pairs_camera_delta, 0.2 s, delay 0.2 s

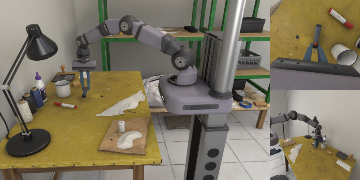R -293 -13 1254, -3 91 42, -100 1 -9, 21. Camera 563, 0 -91 -42

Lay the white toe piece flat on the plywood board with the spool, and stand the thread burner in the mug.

position x=-33 y=-55 z=-22 rotation rx=+19.3 ry=-8.4 rz=+3.7 grip=-8
